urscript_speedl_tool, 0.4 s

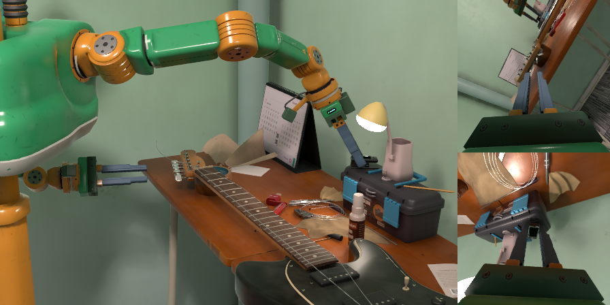R 263 474 1374, 49 87 -2, 6 -1 100, 22. L -197 547 1484, 99 0 15, 8 82 -57, 14. Camera 585, 0 32 95, 100 1 0

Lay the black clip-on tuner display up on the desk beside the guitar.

speedl(in_tool([0.002, -0.002, -0.005, 0.00, 0.00, 0.00]), a=5) # right
rq_move(213) # right
speedl(in_tool([0.000, 0.000, 0.000, 0.00, 0.00, 0.00]), a=5) # left
rq_move(210) # left
